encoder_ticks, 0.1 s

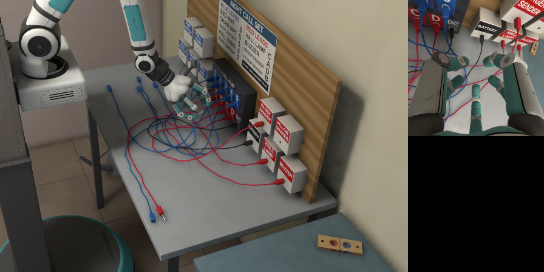R joints 12 28 140 17 -35 105, 535 -142 185, 65 -31 -70, -62 -75 -24, 49, tips 0 -33 147, 31 -10 147, 19 26 146, -19 26 146, -31 -10 146. Torso joints 791. Base. Camera -97 -1507 1201, 35 72 -60, 92 -40 5
2184,2372,3646,2239,1649,3248,49,0,-33,147,31,-10,147,19,26,146,-19,26,146,-31,-10,146,791,0,0,2048

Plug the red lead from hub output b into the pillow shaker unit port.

2222,2380,3667,2310,1624,3247,49,0,-32,147,32,-10,147,19,26,146,-19,26,146,-31,-10,146,791,0,0,2048
